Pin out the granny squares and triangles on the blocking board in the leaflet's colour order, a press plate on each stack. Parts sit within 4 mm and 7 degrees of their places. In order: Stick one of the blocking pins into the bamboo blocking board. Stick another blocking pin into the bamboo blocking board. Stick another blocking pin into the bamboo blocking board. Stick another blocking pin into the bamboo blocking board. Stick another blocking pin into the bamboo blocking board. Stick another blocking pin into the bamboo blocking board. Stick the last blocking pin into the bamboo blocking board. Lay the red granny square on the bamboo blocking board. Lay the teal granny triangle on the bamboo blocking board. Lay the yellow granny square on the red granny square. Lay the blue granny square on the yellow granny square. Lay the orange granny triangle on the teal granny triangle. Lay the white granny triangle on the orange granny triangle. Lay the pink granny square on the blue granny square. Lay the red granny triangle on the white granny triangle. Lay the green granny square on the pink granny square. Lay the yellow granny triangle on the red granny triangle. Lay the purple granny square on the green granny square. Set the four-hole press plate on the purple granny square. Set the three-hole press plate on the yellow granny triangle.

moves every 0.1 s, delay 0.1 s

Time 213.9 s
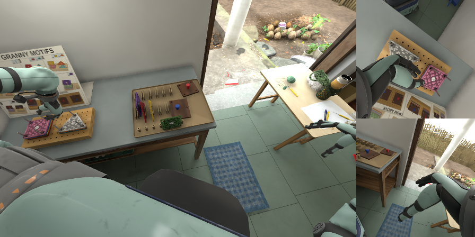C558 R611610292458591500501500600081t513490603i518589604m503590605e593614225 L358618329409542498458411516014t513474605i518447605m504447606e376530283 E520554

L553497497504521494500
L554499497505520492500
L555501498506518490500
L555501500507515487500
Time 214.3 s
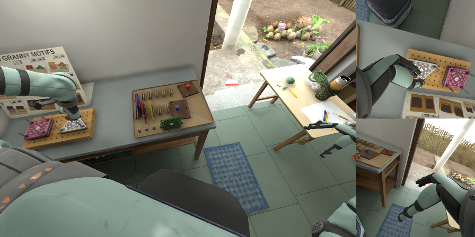C558 R611611292458591500501500600081t513490603i518589604m503590605e592614225 L379619329416547526458412524014t513474605i518447605m504447606e378525284 E520554

L554502501507513485500
L553503501508511482500
L551504501509507479500
L549505502509503477500
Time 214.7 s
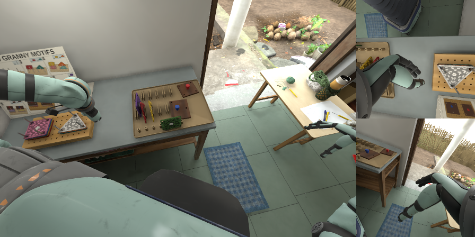C558 R611611292458591500501500600081t513490603i518589604m503590605e592614225 L406621330438561549442422524014t513474605i518447605m504447606e377527284 E520554

L546505503508500475500
L543505503508497473500
L540506503507494472500e493520496
L537507504506492472500e490530492
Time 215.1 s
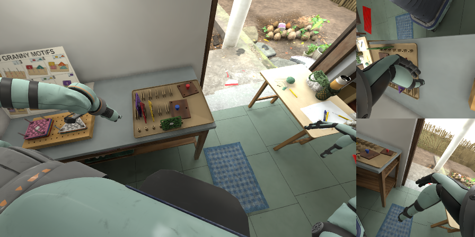C558 R611611292458591500501500600081t513490603i518589604m503590605e592614225 L426624331462574556416447514014t513474605i518447605m504447606e375535283 E520554

L536507504505490472500e489547486
L534509505504490473500
L532511507504490474500
L528512508503490478500
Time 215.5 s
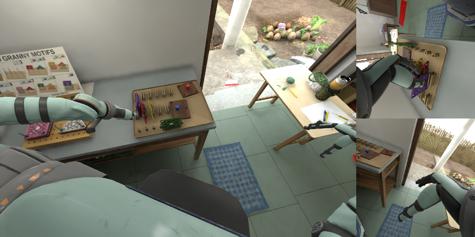C558 R611611292458591500501500600081t513490603i518589604m503590605e592614226 L443629334486581556401484498014t513474605i518447605m504447606e371559275 E520554

L522513508501491482500
L514513508501494488500
L506511508501496494500
L502507505
